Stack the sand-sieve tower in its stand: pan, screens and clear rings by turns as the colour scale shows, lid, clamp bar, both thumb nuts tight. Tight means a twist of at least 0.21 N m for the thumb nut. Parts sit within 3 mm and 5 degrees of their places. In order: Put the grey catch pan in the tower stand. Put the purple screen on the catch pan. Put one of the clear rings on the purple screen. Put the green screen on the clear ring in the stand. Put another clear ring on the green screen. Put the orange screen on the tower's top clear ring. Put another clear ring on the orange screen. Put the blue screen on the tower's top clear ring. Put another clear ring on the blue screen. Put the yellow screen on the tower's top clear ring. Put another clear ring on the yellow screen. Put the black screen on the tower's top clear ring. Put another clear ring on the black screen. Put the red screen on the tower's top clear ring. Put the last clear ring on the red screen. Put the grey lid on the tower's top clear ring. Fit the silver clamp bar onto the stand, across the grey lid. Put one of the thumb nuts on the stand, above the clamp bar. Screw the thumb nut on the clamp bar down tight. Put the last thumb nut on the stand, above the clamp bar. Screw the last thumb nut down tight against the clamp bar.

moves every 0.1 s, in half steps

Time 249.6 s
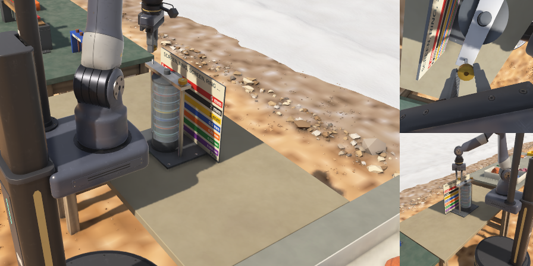C533 R467660628500600500474500404028e446558558

R501540497
R501528497
R501518497
R501508497
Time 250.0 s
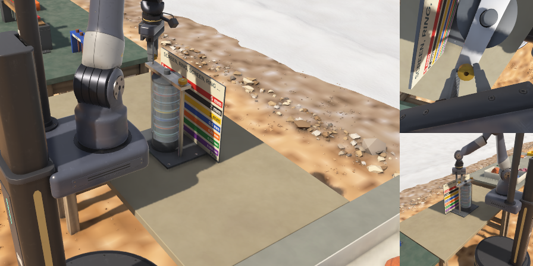C533 R467667628500600500474500404027e448559562

hold
hold
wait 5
R502502496
R502506496
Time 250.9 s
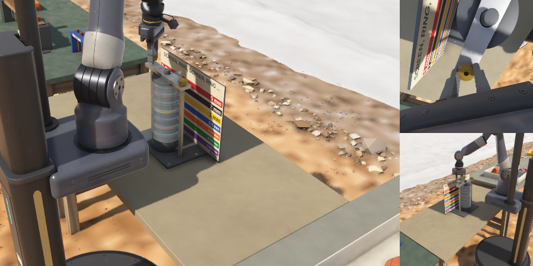C533 R467668628500600500474500404027e448559562

R501510497
R500512496500502500500
R501508495500514500500
R501502495500534500500
